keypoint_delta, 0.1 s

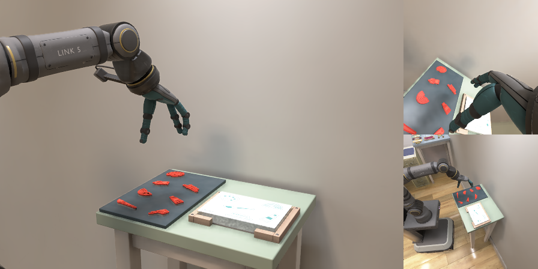R -80 219 823, 0 100 0, 73 0 69, 81, tips 13 -10 103, 18 89 104, 3 90 105. Base. Camera 378, 0 26 97, 100 1 0

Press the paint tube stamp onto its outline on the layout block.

R499529500 B500500500
